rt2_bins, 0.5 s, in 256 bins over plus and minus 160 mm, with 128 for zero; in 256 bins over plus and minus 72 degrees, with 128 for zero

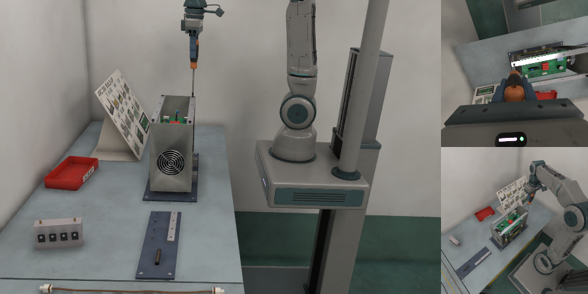R 411 -183 407, 0 0 -100, 12 99 0, 31. Base. Camera 388 1250 639, -6 -92 -38, -100 4 6

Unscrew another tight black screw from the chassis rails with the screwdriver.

0 128 128 125 128 128 148 205 128 128 128
